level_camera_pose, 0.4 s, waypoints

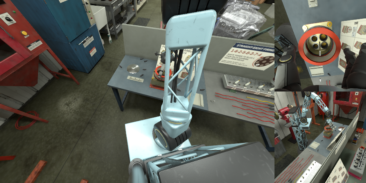R 235 587 626, 0 100 2, 46 -2 89, 152, tips 0 -92 176, 30 125 156, 0 91 178, -30 124 157. Base. Camera 1615, 0 83 55, 100 0 0
R559647406500600502546498589152t500500500i500500500m500500500r500500500 B500500500

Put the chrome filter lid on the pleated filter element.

R543648419500600502550499587139t500512500m500487500
